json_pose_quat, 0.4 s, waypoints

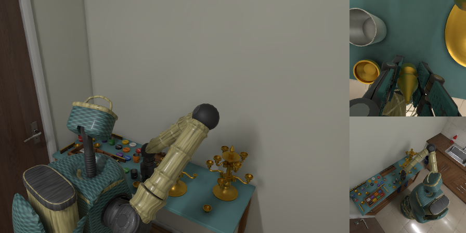R 452 79 47, -1 0 -100, 11 -99 0, 26. Camera -463 -869 1174, 68 57 -46, 66 -75 4
{"arm": {"position": [0.452, 0.079, 0.047], "rotation": [0.002, -0.998, -0.057, 0.003], "gripper": 0.026}}

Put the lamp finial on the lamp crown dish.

{"arm": {"position": [0.452, 0.067, 0.157], "rotation": [0.003, -0.979, -0.202, 0.001], "gripper": 0.000}}
